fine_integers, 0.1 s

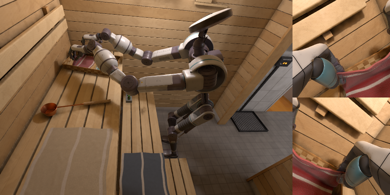R 1054 -266 542, 46 4 -89, 89 0 46, 0, tips 20 45 154, 30 64 155, 6 62 155. L 1052 -62 544, 45 -5 -89, -89 0 -45, 0, tips 20 -48 154, 30 -66 156, 6 -65 154. Base. Camera 398 991 1230, 1 -72 -69, -99 -11 11
105442,-26603,54214,19575,19801,5138,0,1993,4453,15355,2972,6365,15523,603,6192,15465,105186,-6172,54439,-19706,19907,-5129,0,2018,-4750,15389,2977,-6573,15579,560,-6480,15395,0,0,0

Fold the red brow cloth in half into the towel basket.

104000,-26559,53900,19673,19903,4964,0,2215,5666,15017,2907,5343,15148,651,5801,15304,103650,-6138,53928,-19798,19989,-5024,0,2214,-6042,15005,2907,-5405,15163,587,-6281,15321,-14,-2,1
